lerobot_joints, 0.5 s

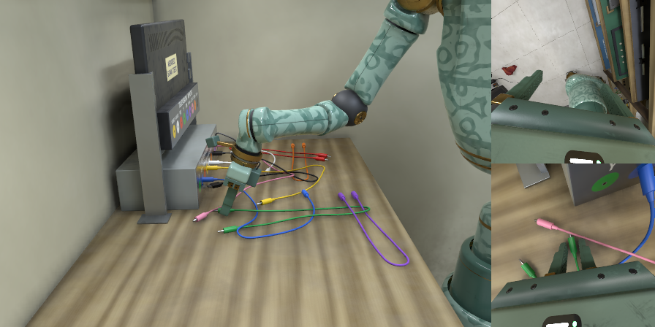R joints 11 28 11 86 39 -98 77, 428 -529 795, 19 -33 -93, -85 -52 1, 23. L joints 29 -13 12 98 55 -164 58, 461 242 885, 0 0 -100, 0 -100 0, 110. Torso joints 372. Base. Camera 1176 181 1230, -72 -62 -31, -64 77 -5
{"right_j1.pos": 10.5, "right_j2.pos": 27.7, "right_j3.pos": 10.6, "right_j4.pos": 86.0, "right_j5.pos": 39.4, "right_j6.pos": -97.8, "right_j7.pos": 77.4, "right_grip.pos": 20, "left_j1.pos": 28.8, "left_j2.pos": -12.9, "left_j3.pos": 12.5, "left_j4.pos": 98.3, "left_j5.pos": 55.1, "left_j6.pos": -163.6, "left_j7.pos": 58.1, "left_grip.pos": 100, "t1.pos": 372.1, "forward.pos": 0.0, "left.pos": 0.0, "turn_left.pos": 0.0}

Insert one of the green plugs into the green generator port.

{"right_j1.pos": 10.5, "right_j2.pos": 27.6, "right_j3.pos": 10.4, "right_j4.pos": 85.7, "right_j5.pos": 39.2, "right_j6.pos": -97.3, "right_j7.pos": 77.3, "right_grip.pos": 0, "left_j1.pos": 28.8, "left_j2.pos": -12.9, "left_j3.pos": 12.5, "left_j4.pos": 98.3, "left_j5.pos": 55.0, "left_j6.pos": -163.7, "left_j7.pos": 58.2, "left_grip.pos": 100, "t1.pos": 371.9, "forward.pos": 0.1, "left.pos": -0.2, "turn_left.pos": 0.0}
